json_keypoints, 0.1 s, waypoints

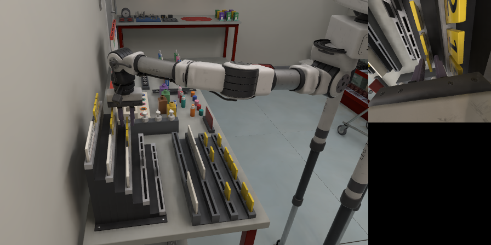R 889 44 147, 0 -1 -100, 98 22 0, 24. Base. Camera 661 870 656, 3 -86 -52, -100 -5 3
{"arm": {"points": [888.4, 45.1, 267.2, 867.3, 38.7, 147.2, 910.1, 48.4, 147.2]}, "base": [0.0, 0.0, 0.000]}

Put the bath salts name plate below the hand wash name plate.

{"arm": {"points": [885.1, 48.2, 295.2, 863.7, 42.6, 175.3, 906.5, 52.4, 175.2]}, "base": [-0.3, -0.4, 0.000]}
